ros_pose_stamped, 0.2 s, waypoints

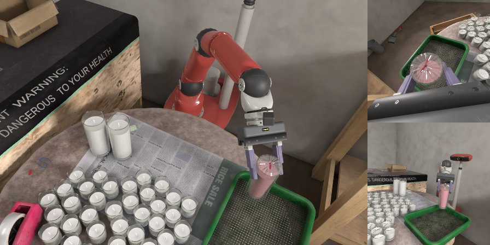R 595 421 164, 60 48 -64, 62 -78 0, 59. Camera 1047 357 754, -63 -24 -74, -43 90 7
pose: {position: {x: 0.5947, y: 0.4210, z: 0.1637}, orientation: {x: -0.856, y: -0.297, z: -0.399, w: 0.140}}
gripper: {position: 0.0590}

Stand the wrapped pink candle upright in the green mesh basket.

pose: {position: {x: 0.5938, y: 0.4207, z: 0.1425}, orientation: {x: -0.856, y: -0.297, z: -0.400, w: 0.141}}
gripper: {position: 0.0493}
